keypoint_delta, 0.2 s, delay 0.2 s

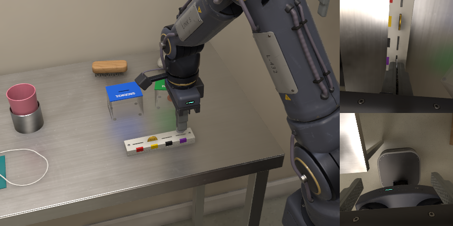R 370 482 918, 0 100 0, 96 0 28, 110. L 23 731 829, 0 100 0, -28 0 96, 1. Camera 782, 0 64 76, 100 0 0

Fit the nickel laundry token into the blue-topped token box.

R501500500499500500499500500 L467439525501499495499499504
